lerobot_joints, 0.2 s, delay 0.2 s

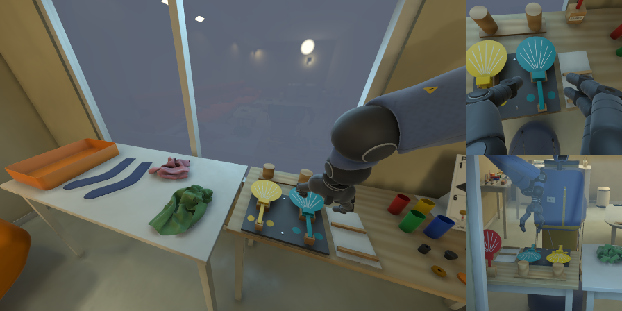R joints 135 27 -118 142 -72 -9 -62, 613 -123 176, 54 -8 -84, -14 -99 0, 80, tips 0 -52 177, 15 51 178, -15 50 178. Torso joints 519. Camera 140 27 579, 81 30 -50, 34 -94 0
{"j1.pos": 134.8, "j2.pos": 26.8, "j3.pos": -117.8, "j4.pos": 142.1, "j5.pos": -71.8, "j6.pos": -8.7, "j7.pos": -62.3, "grip.pos": 53, "thumb_x.pos": 0.0, "thumb_y.pos": -52.0, "thumb_z.pos": 176.8, "index_x.pos": 15.2, "index_y.pos": 50.6, "index_z.pos": 177.8, "middle_x.pos": -15.2, "middle_y.pos": 50.4, "middle_z.pos": 178.0, "t1.pos": 518.5}

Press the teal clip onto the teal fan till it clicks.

{"done": true}
